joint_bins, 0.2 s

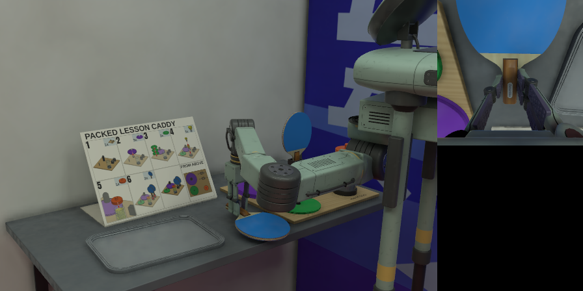R joints -84 89 81 129 86 96 149, 581 123 47, 4 -2 -100, 25 97 -1, 27. Torso joints 606. Base. Camera -317 1322 643, 61 -75 -26, -77 -63 0

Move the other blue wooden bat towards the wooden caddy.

127 125 133 129 133 125 128 21 128 128 128 128
